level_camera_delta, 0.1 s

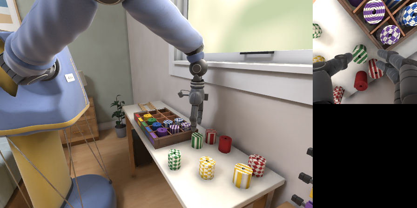R 177 320 656, 0 100 1, 37 0 93, 56, tips 0 -40 177, 15 39 178, -15 38 178. Base. Camera 434, -1 31 95, 100 3 0

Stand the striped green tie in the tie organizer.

R507509481499500500501t500500500i500500500m500499500 B500500500
